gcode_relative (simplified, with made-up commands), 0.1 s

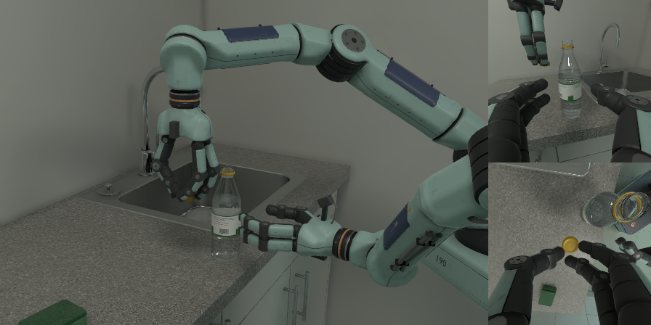R 725 -339 174, 0 0 -100, -75 66 0, 11, tips 0 -20 175, 15 25 178, -15 2 176. L 575 -282 119, 58 -81 0, -81 -58 0, 76, tips 0 50 177, 15 -49 178, -15 -49 178. Camera 952 656 559, -32 -90 -30, -94 33 3

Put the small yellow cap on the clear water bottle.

T1 G91 G1 X-4.5 Y-1.1 Z20.7 A0.0 B0.0 C0.0 S0.6
T1 M100 (thumb) 0.0 1.8 -0.5
T1 M100 (index) 0.0 -0.8 -1.0
T1 M100 (middle) 0.0 -1.7 -0.6
T2 G91 G1 X4.8 Y-6.6 Z-1.8 A0.0 B0.0 C0.0 S75.9
